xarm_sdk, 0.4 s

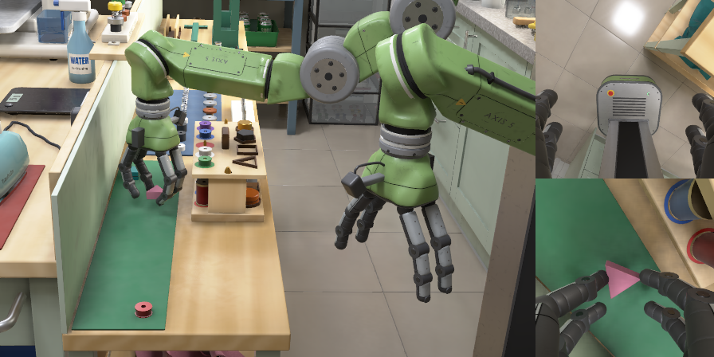R 419 -536 39, 1 0 -100, -43 90 -1, 28, tips 18 -22 147, 18 22 147, -18 28 147, -18 -28 147. L 387 38 162, 0 0 -100, 0 -100 0, 126, tips 18 74 147, 18 -74 147, -18 -74 147, -18 74 147. Base. Camera 1023 626 636, -55 -74 -40, -81 58 4
right.set_servo_cartesian([419.4, -536.3, 38.5, -179.6, 0.2, -154.7])
right.set_gripper_position(191)
right.move_thumb(18.4, -22.0, 146.7)
right.move_index(18.4, 22.4, 147.3)
right.move_middle(-18.4, 27.9, 146.6)
right.move_ring(-18.4, -27.7, 146.8)
left.set_servo_cartesian([387.1, 37.6, 162.0, -179.9, 0.1, 0.0])
left.set_gripper_position(850)
left.move_thumb(18.4, 74.0, 146.6)
left.move_index(18.4, -74.1, 146.5)
left.move_middle(-18.4, -74.1, 146.5)
left.move_ring(-18.4, 74.1, 146.5)
base.move(0.0, 0.0, 0.0)

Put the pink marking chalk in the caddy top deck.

right.set_servo_cartesian([404.6, -525.2, 121.7, -179.6, 0.1, -166.7])
right.set_gripper_position(91)
right.move_thumb(18.4, -14.2, 144.3)
right.move_index(18.4, 9.9, 143.5)
right.move_middle(-18.4, 27.5, 146.6)
right.move_ring(-18.4, -27.8, 146.8)
left.set_servo_cartesian([386.9, 37.8, 162.0, -180.0, 0.1, 0.0])
base.move(0.1, 0.0, 0.0)
